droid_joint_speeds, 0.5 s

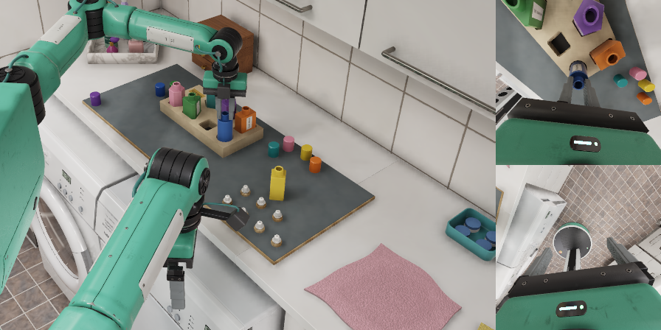R joints 112 45 -89 117 -69 98 -106, 470 -172 306, 0 0 -100, 0 -100 0, 110. L joints 90 83 -93 101 -91 87 -75, 501 553 124, 1 0 -100, 100 -5 1, 21. Torso joints 688. Base. Camera 572 -866 1101, 0 78 -63, 100 3 3

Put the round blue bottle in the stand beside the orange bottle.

[0.00, 0.00, 0.00, 0.00, 0.00, 0.00, 0.00, 0.00, -0.05, -0.01, -0.02, -0.01, -0.02, -0.07, 0.00, 1.00, 0.000, 0.000, 0.000, 0.000]
